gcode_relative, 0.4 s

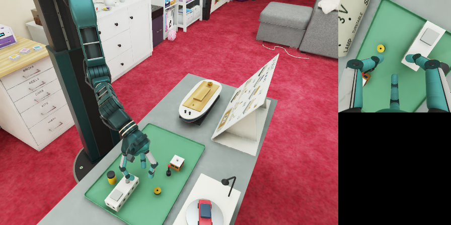R 569 -120 848, 32 -10 -94, -90 -32 -28, 58, tips 0 -37 153, 33 19 153, -32 18 153. Base. Camera 963 -355 1516, -56 51 -66, 67 74 1

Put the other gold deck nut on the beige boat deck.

G91 G1 X55.1 Y9.2 Z-17.4 A4.4 B14.9 C1.5 S58.1
